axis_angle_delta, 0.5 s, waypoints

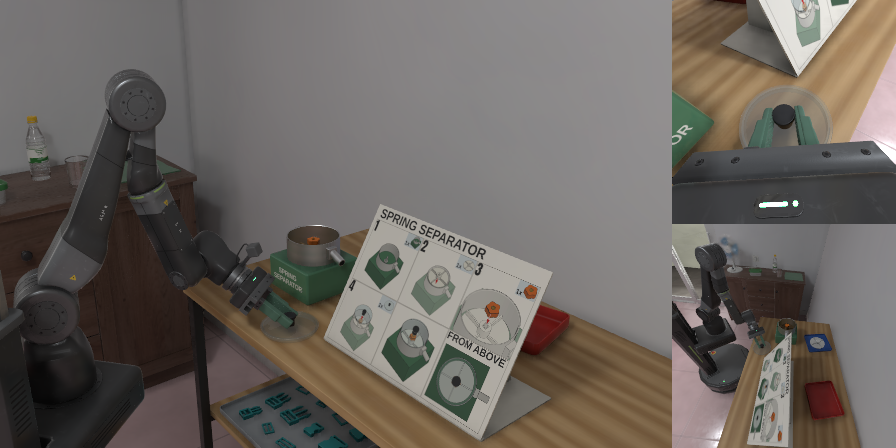R 270 -422 27, -2 -81 -58, -100 3 0, 26. Base. Camera -1028 -827 777, 91 21 -37, 23 -97 0

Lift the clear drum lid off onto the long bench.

position: 0.0 0.1 -0.2; rotation: 0.86 -0.51 0.04 0.5; gripper: 5.2
base: 0.0 0.0 0.0
